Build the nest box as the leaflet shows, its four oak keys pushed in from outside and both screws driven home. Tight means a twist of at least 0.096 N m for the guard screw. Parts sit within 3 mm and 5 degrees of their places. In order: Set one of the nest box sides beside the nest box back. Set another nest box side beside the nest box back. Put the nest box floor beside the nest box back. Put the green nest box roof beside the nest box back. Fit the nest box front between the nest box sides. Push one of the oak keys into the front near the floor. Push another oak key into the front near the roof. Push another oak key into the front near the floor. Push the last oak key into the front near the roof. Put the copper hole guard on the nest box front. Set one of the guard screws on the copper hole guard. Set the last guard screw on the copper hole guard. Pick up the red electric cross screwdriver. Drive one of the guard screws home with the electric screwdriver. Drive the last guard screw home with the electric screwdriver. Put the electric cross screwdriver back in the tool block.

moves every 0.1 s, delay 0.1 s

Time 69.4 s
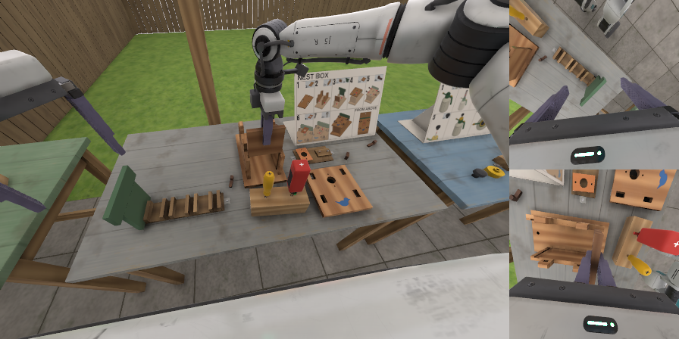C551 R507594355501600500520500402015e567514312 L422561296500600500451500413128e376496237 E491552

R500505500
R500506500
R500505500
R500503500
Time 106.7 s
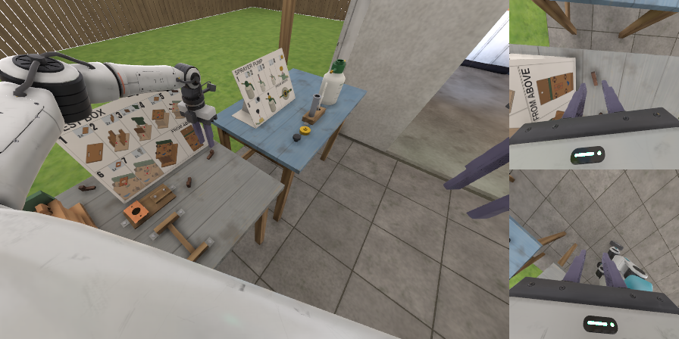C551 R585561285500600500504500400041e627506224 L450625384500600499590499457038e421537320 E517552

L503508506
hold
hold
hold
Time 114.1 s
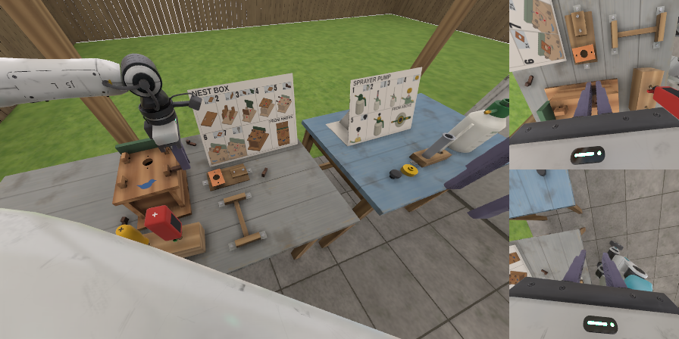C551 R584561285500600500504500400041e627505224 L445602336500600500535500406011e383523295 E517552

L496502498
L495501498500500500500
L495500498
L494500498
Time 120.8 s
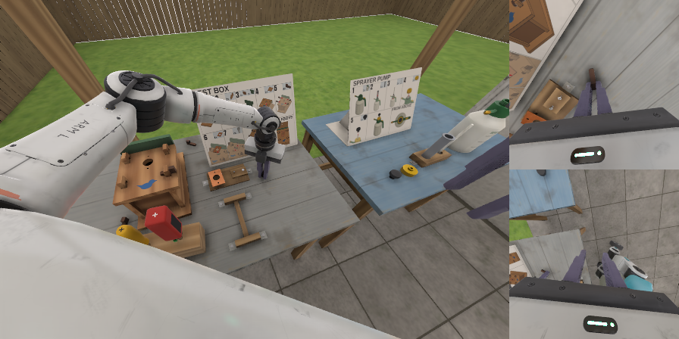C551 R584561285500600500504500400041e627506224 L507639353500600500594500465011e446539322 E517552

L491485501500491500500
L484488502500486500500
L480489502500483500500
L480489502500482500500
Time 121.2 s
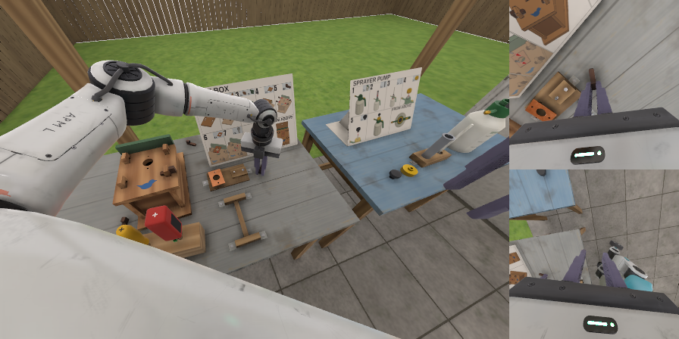C551 R584561285500600500504500400041e627506224 L503633354500600500597500478011e442536322 E517552

L480489502499481500500
L480489502499481500500
L480489502500482501500
L480489502500482501500
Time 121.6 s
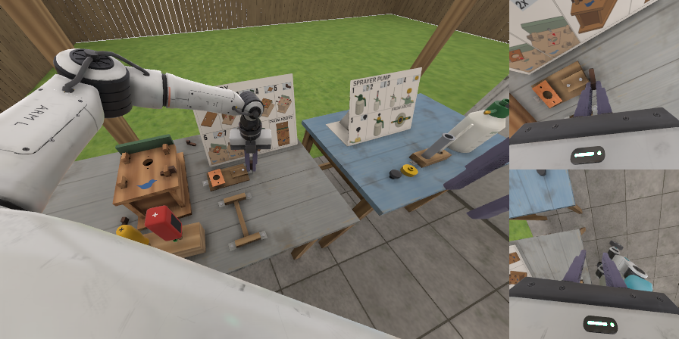C551 R584561285500600500504500400041e627506224 L495628355500600500600500506011e433532322 E517552

L480488502500482500500
L480489502500482500500
L480489502500481500500
L481489501499481500500
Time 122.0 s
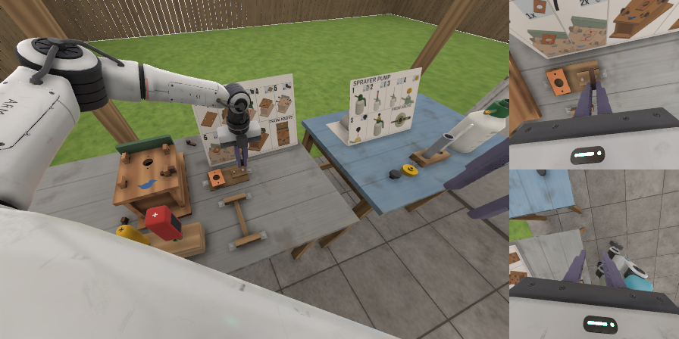C551 R584561285500600500504500400041e627506224 L485623355500600500593500537011e423528320 E517552

L481489502499482500500e485490495
L480489502500482501500
L480489502500482501500
L480489502500482500500
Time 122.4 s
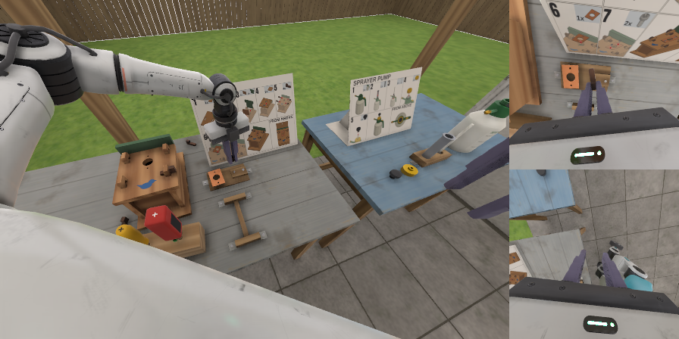C551 R584561285500600500503500400041e627505224 L476617356500600500579500561011e416523318 E517552

L480489502500482500500
L480489502499482500500
L480489502499481500500
L480489502500481500500
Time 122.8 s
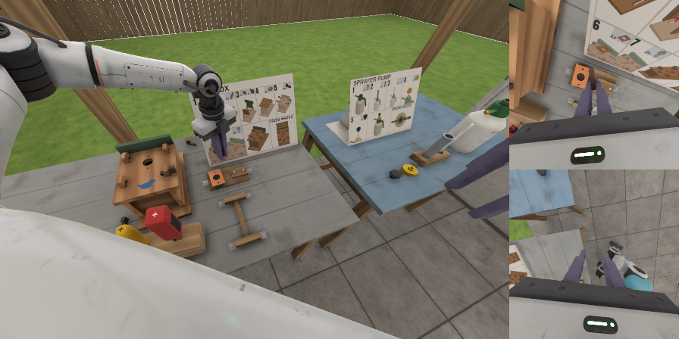C551 R584561285500600500504500400041e627505224 L468613357500600500562500579011e411522316 E517552

L480488502500482501500
L480489502500482501500
L481489502500482500500
L481489502500482500500
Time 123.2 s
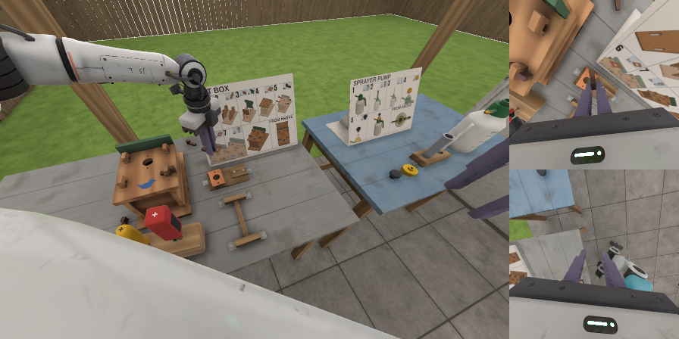C551 R584561285500600500504500400041e627505224 L458608358500600500534500594011e402519311 E517552

L480489502500482500500
L480489502500481500500e488494491
L480489502500481500500
L480489502499482501500
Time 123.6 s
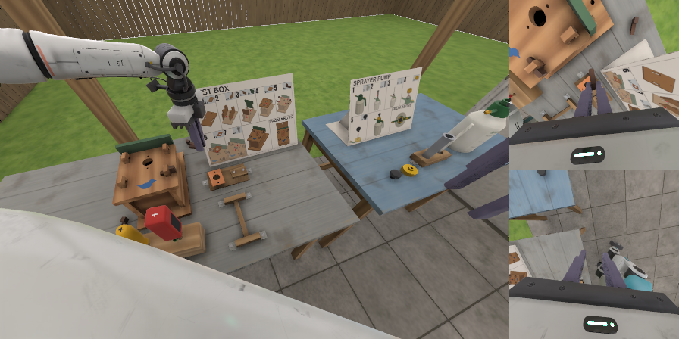C551 R584561285500600500504500400041e627506224 L450603359501600500506500600011e397517307 E517552

L480489502499482501500
L481490502500482500500
L480492502500482500500
L481496502500483500500
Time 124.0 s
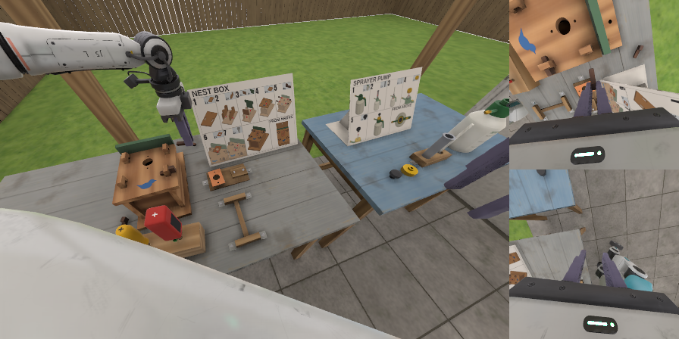C551 R584561285500600500504500400041e627505224 L442598359500600499481501598011e393517304 E517552

L488507501500489501500
L495516501500496501500
L499513500500499500500
hold
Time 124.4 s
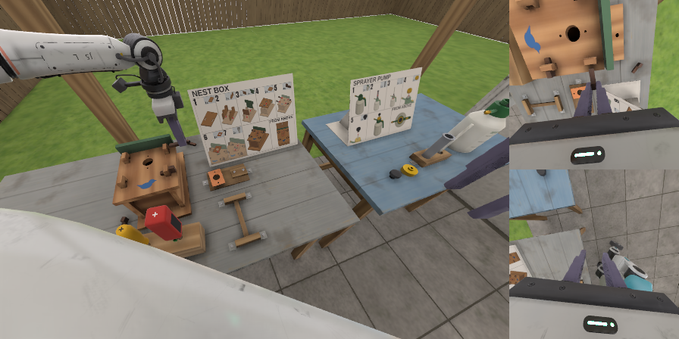C551 R584561285500600500504500400041e627505224 L437601360500600499465501594011e391518303 E517552

hold
hold
hold
hold
L500501500
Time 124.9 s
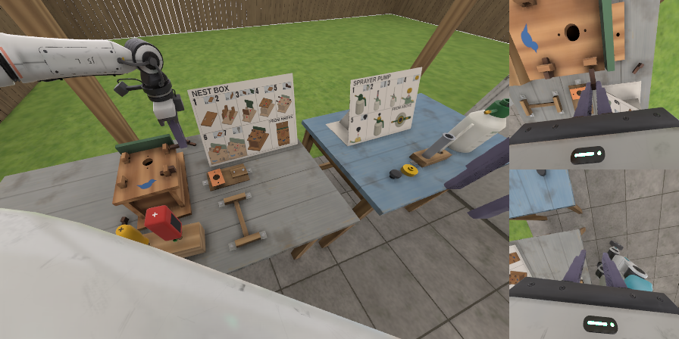C551 R584561285500600500504500400041e627505224 L437602360500600499465501594011e391519302 E517552

L498503500
L496504499501501500500
L496504498
L496502498
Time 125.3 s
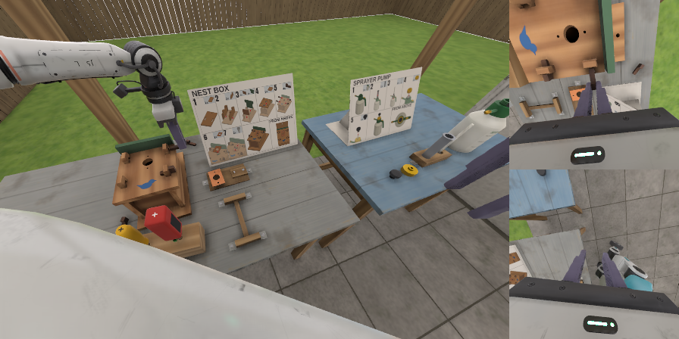C551 R584561285500600500504500400041e627505224 L435603359500600500465500594011e390519302 E517552

L496501498500500501500
L495501498
L495500498
L494500498
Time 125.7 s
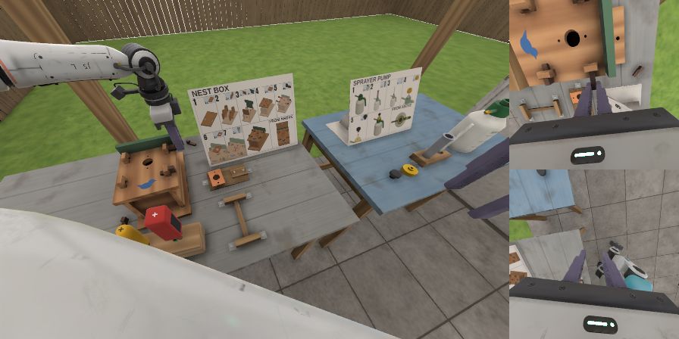C551 R584561285500600500504500400041e627505224 L433604358500600500465500594011e388520301 E517552

L494500498
L495500498
L495500498
L494500498
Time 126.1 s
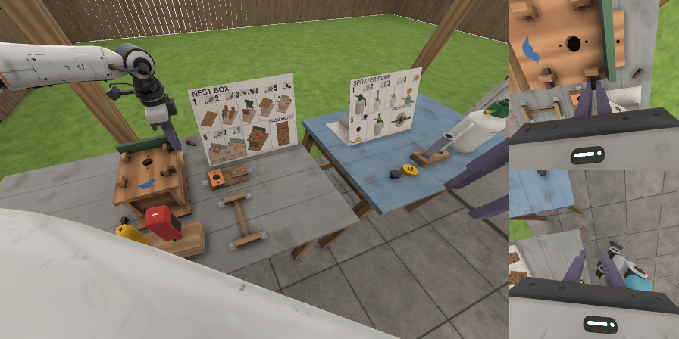C551 R584561285500600500504500400041e627505224 L431604358500600500465499594011e387520299 E517552

L494500498
L495500498
L495500498
L495500498
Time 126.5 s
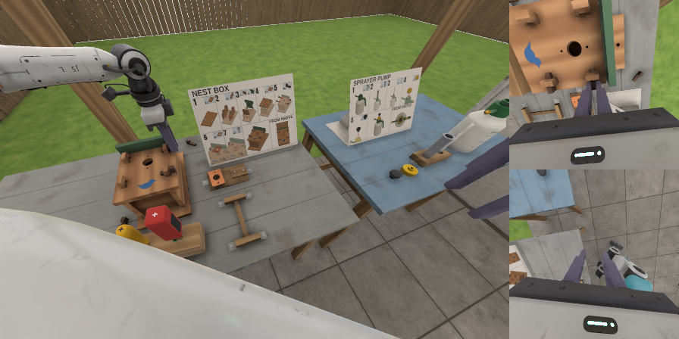C551 R584561285500600500504500400041e627505224 L429604357500600500465499594011e385521297 E517552

L497500499e497505498
hold
hold
hold
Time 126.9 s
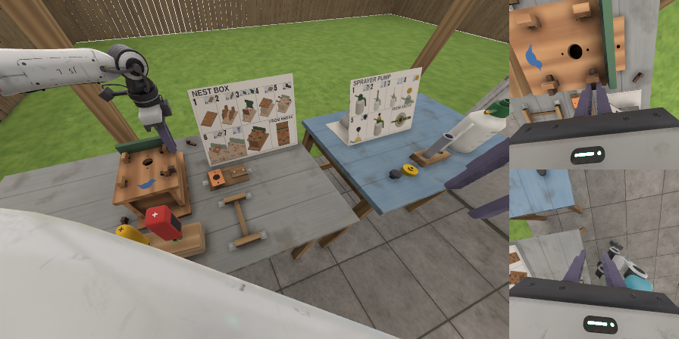C551 R584561285500600500504500400041e627505224 L428604356500600500465500594011e384522297 E517552

L500500500500500500519
hold
hold
hold
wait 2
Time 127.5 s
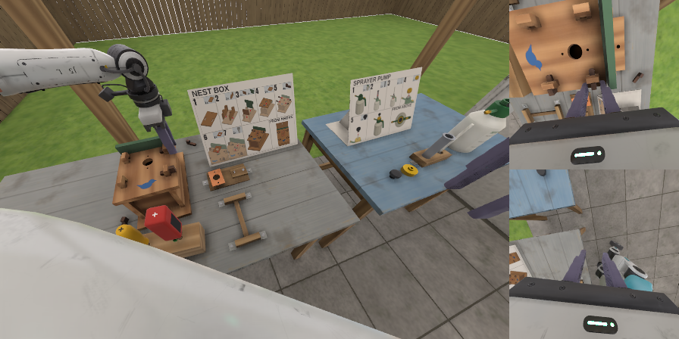C551 R584561285500600500504500400041e627505224 L428604356500600500465500594030e384522297 E517552

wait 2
L500491500
L500482500500500500508
L499473500
L494470499
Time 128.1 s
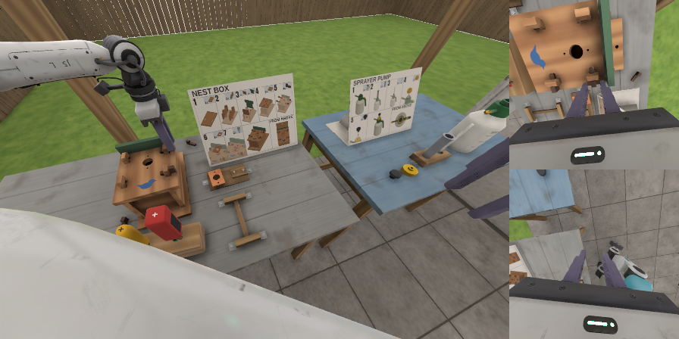C551 R584561285500600500504500400041e627505224 L428597356500600500465499594036e384521296 E517552

L478477500500502500500
L462489499500504500500
L452497499499505500500
L449499500500505500500
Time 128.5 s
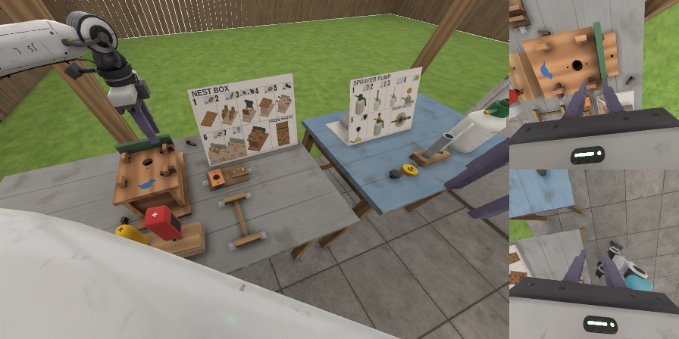C551 R584561285500600500504500400041e627505224 L416590356500600500469500595038e380521292 E517552

L449500500500505500500
L450500499500505500500
L449500499500505501500
L449501499500505501500
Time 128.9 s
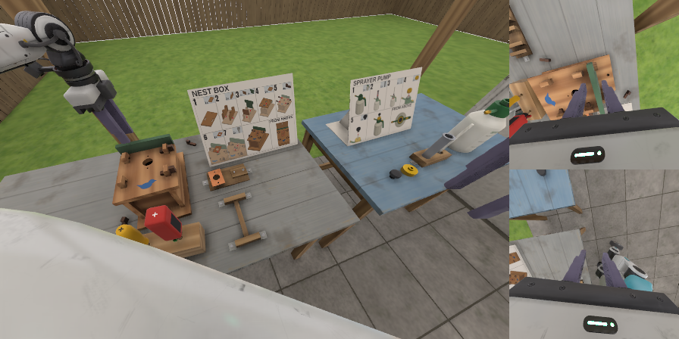C551 R584561285500600500504500400041e627506224 L391590356501600500477500597038e373527282 E517552

L451506500500505501500
L453514499500505500500
L459525499500504500500
L465535500500503501500e501503500
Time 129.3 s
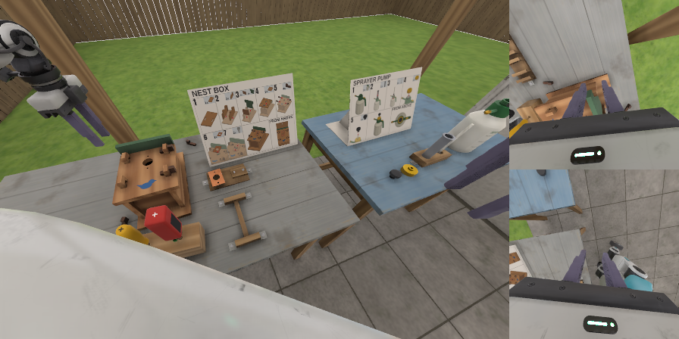C551 R584561285500600500504500400041e627506224 L371596355501600500484500599038e371529280 E517552

L468539501500503501500
L469539501501503501500
L468540499501503501500
L470538499501503500500
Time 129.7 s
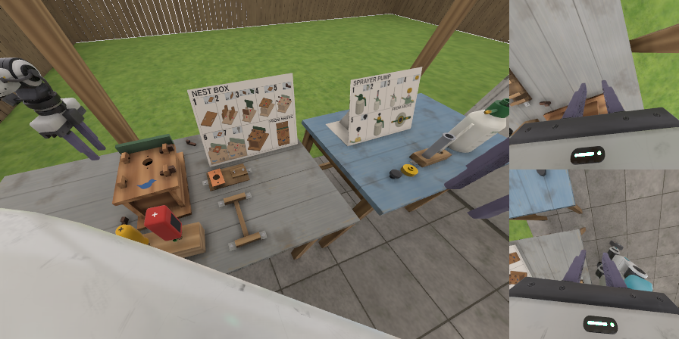C551 R584561285500600500504500400041e627505224 L357614355500600500489500599038e373531283 E517552

L476530500501502500500
L484520501500502501500
L492509501500501501500
hold
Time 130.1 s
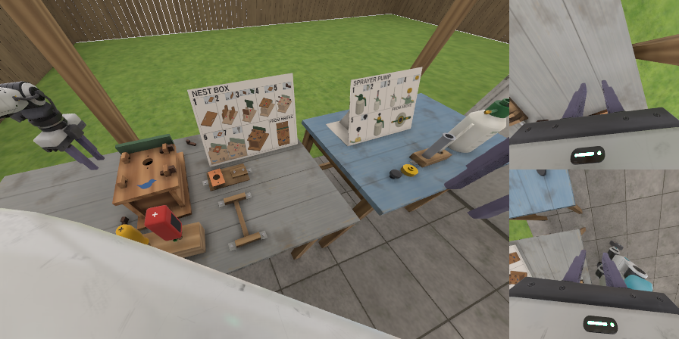C551 R584561285500600500504500400041e627505224 L349623355500600500492500600038e376534288 E517552

L500500500
hold
B500500499
B500500491
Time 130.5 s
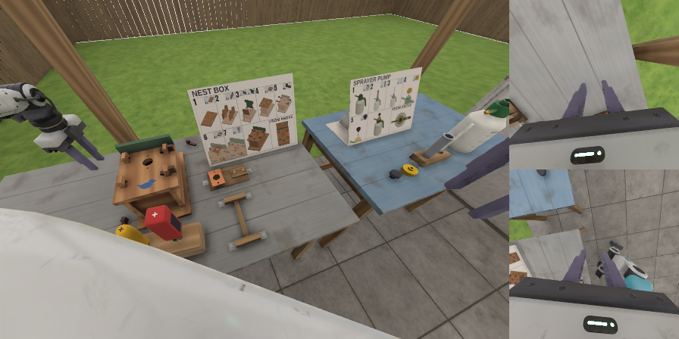C551 R584561285500600500504500400041e627505224 L349623355500600500492500600038e376534288 E517552

B500500477
R501500499 L501499501 B500500461
L502499501 B500500448
L502500501 B500500438
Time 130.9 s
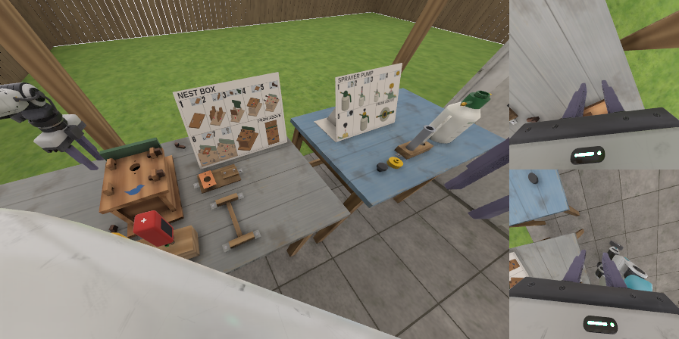C551 R585561285500600500503500400041e627505227 L349623355500600500492500600038e375534286 E517552

B500500432
B500500431
B500500435
B500500442
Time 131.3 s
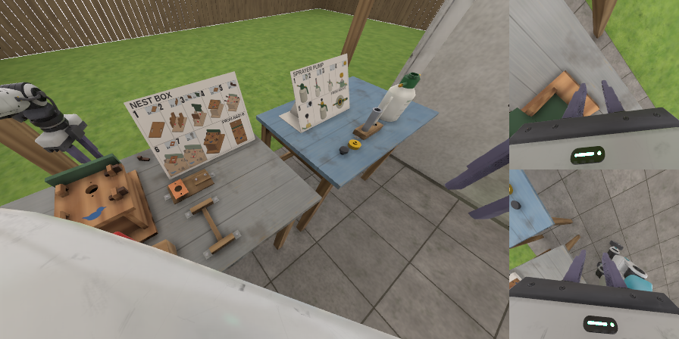C551 R585561285500600500504500400041e627506227 L349623355500600500492500600038e374534285 E517552

R500500500 B500500453
B500500467
L499500499 B500500483
L498500499
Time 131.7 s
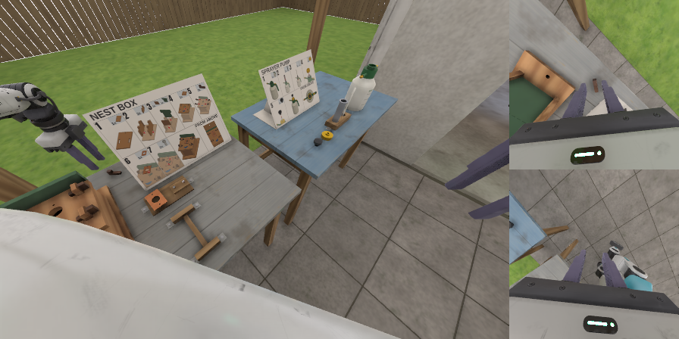C551 R585561285500600500504500400041e627506224 L349623355500600500492500600038e376534288 E517552

R499500501 L498500499
R499500501
hold
hold
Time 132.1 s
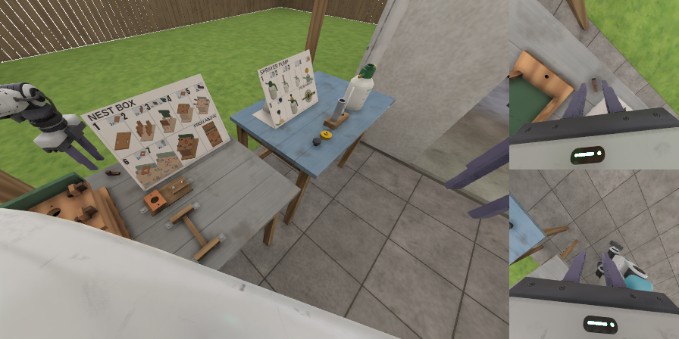C551 R584561285500600500504500400041e627506224 L349623355500600500492500600038e376534288 E517552

hold
L500501500
L500503500
L500506499
L500508499
L500508500
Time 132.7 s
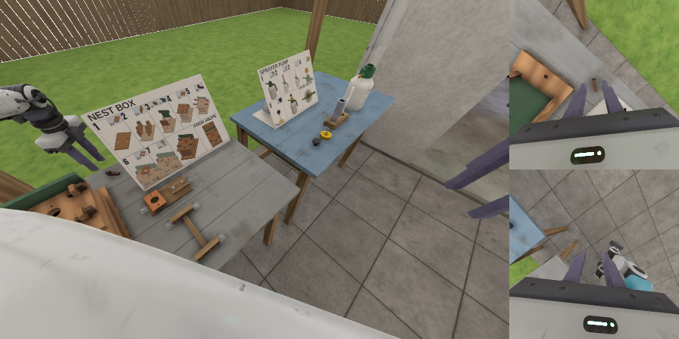C551 R584561285500600500504500400041e627505225 L349625354500600500492500600038e376534288 E517552

L500505500
hold
hold
L500505500
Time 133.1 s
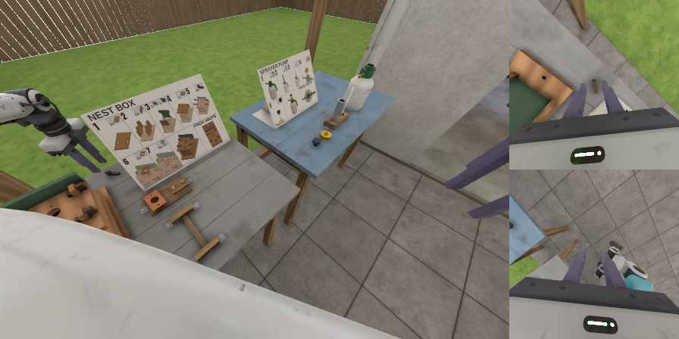C551 R584561285500600500504500400041e627505224 L349627354500600500492500600038e377535289 E517552

L500511500
L500518500
L500521500500499500500
L500518500
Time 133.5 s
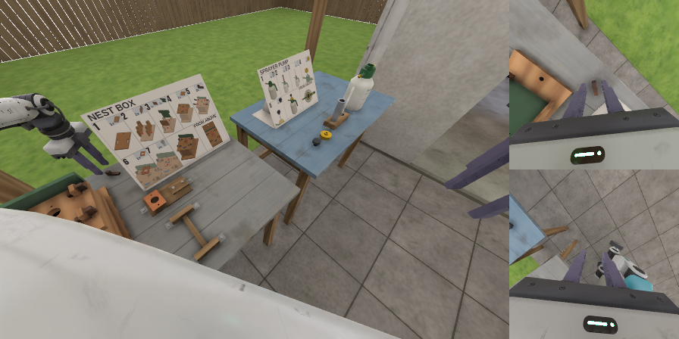C551 R584561285500600500504500400041e627505224 L349631354500600500491500600038e378537290 E517552

L500512500
L500506500
hold
hold
